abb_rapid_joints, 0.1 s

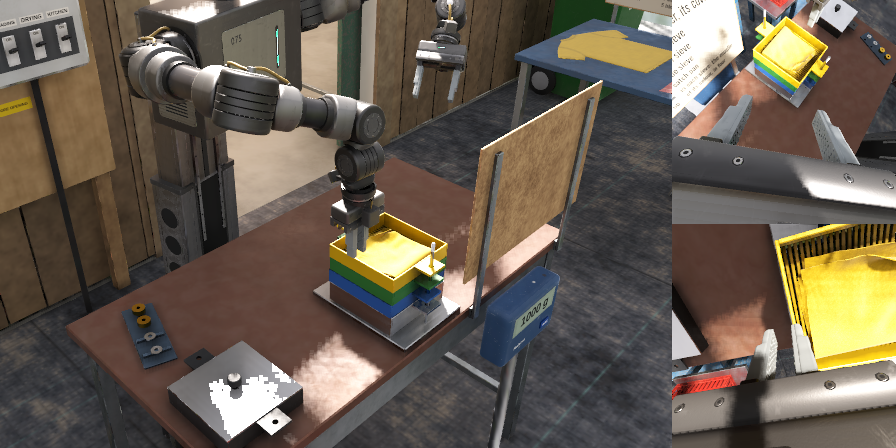R joints 101 21 -116 98 -67 8 -5, 531 -176 204, -1 0 -100, 17 99 0, 19. L joints 108 62 -96 122 -48 19 89, 487 210 399, 20 -67 -71, -96 -28 0, 71. Torso joints 829. Base. Camera 1163 -1184 1049, -47 69 -55, 82 57 1
T_ROB_R: MoveAbsJ [101.4,21.4,-115.6,97.9,-67.3,8.2,-4.7], vmax, fine, tool0;
T_ROB_R: g_MoveTo 18.5;
T_ROB_L: MoveAbsJ [108.4,61.5,-95.9,122.2,-48.1,18.8,89.3], vmax, fine, tool0;
T_ROB_L: g_MoveTo 71.0;
Set_torso [829.0];
Set_base [0.0,0.0,0.0];

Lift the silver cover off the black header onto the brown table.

T_ROB_R: MoveAbsJ [101.5,22.4,-115.8,98.4,-67.3,8.0,-5.3], vmax, fine, tool0;
